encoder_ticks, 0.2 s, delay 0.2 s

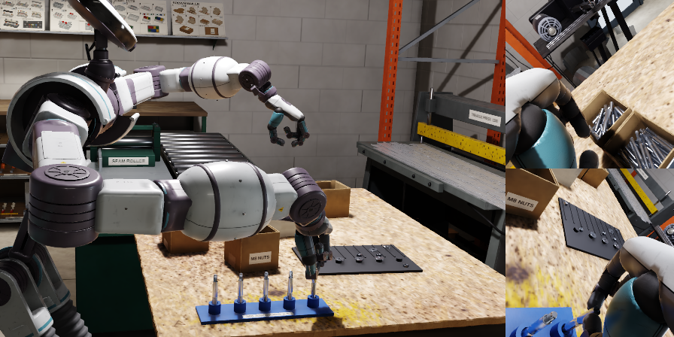R joints 83 76 -67 108 108 -51 -51, 647 -351 81, 17 4 -98, 35 93 10, 0, tips 24 44 133, 27 70 135, 9 56 79. L joints 128 84 -98 122 73 -68 41, 617 422 222, 0 0 -100, -100 0 0, 8, tips 24 -38 133, 26 -79 136, 9 -54 93. Torso joints 499. Base. Camera 481 -1726 615, 1 98 -21, 100 0 4
2990,2913,1285,3273,3274,1463,1473,0,24,44,133,27,70,135,9,56,79,3502,3007,933,3435,2877,1276,2516,8,24,-38,133,26,-79,136,9,-54,93,499,0,0,2048

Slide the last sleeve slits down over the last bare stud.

2979,2911,1282,3271,3272,1473,1466,0,26,51,130,28,63,131,9,56,79,3502,3007,933,3435,2877,1276,2516,8,24,-38,133,26,-79,136,9,-54,92,499,0,0,2048
